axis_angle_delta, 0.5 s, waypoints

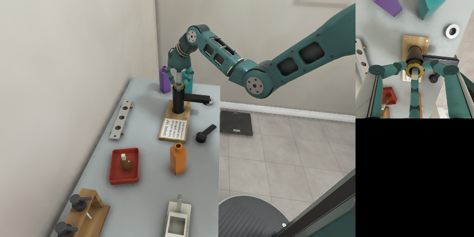R 592 -4 173, 1 0 -100, -98 -21 -1, 40, tips 0 -29 152, 25 14 151, -24 14 152. Base. Camera 90 520 713, 48 -50 -72, -71 -70 1

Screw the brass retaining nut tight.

position: 0.0 -0.1 0.0; rotation: -0.01 0.00 1.00 56.8; gripper: 5.0; thumb: 0.0 -0.4 0.1; index: 0.4 0.2 0.1; middle: -0.5 0.3 0.1
base: 0.0 0.0 0.0
